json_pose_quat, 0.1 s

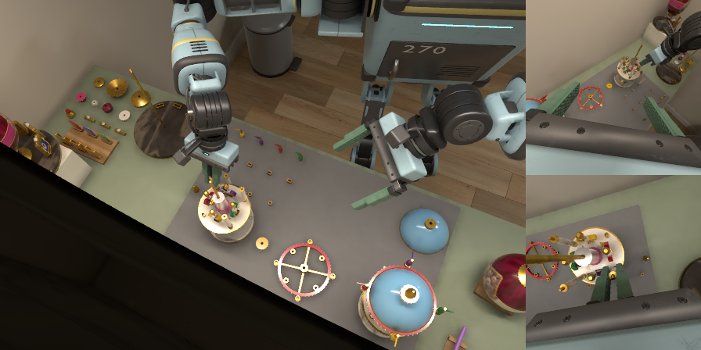R 438 -512 185, 32 -12 -94, -33 -94 1, 11. L 477 -207 367, 26 -72 -64, -94 -34 0, 110. Base. Camera 791 -258 1051, -39 -14 -91, -14 99 -9
{"right": {"position": [0.438, -0.512, 0.185], "rotation": [0.033, 0.971, -0.164, 0.173], "gripper": 0.011}, "left": {"position": [0.477, -0.207, 0.367], "rotation": [0.243, 0.739, -0.522, 0.349], "gripper": 0.110}, "base": [0.000, 0.000, 0.000]}

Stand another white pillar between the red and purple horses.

{"right": {"position": [0.438, -0.512, 0.184], "rotation": [0.032, 0.971, -0.164, 0.172], "gripper": 0.021}, "left": {"position": [0.477, -0.208, 0.367]}}
